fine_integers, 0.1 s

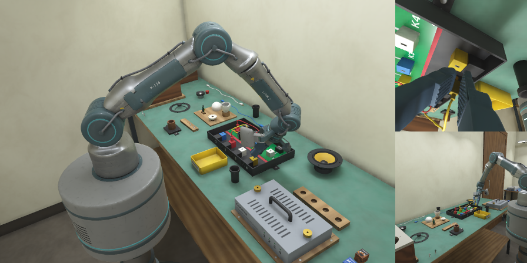R 486 -272 71, 2 56 -83, -99 12 6, 10. Base. Camera -367 -791 784, 62 60 -51, 65 -75 -10
48555,-27169,7131,-17530,20188,5936,958,0,0,0

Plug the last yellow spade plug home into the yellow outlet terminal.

48555,-27202,6599,-17529,20194,5939,27,7,2,3
